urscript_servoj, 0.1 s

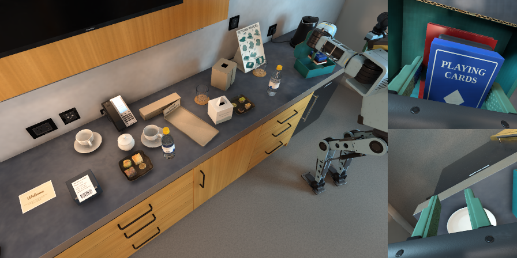R joints 131 55 -106 118 96 -83 62, 444 -251 179, -1 0 -100, 0 100 0, 36. L joints 118 11 -105 75 96 -76 62, 559 31 100, -1 -1 -100, 1 100 -1, 79. Torso joints 400. Base. Camera -561 1367 1082, 61 -21 -76, -33 -94 0
servoj([2.2939, 0.9518, -1.8508, 2.0605, 1.6689, -1.4416, 1.0840]) # right
rq_move(172) # right
servoj([2.0659, 0.1885, -1.8307, 1.3007, 1.6697, -1.3209, 1.0904]) # left
rq_move(71) # left
set_torso([0.400])
set_base([0.000, 0.000, 0.0000])

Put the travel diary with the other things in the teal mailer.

servoj([2.2964, 0.9532, -1.8496, 2.0622, 1.6705, -1.4432, 1.0843]) # right
servoj([1.9962, 0.1675, -1.8589, 1.2503, 1.6238, -1.2619, 1.0753]) # left
rq_move(97) # left
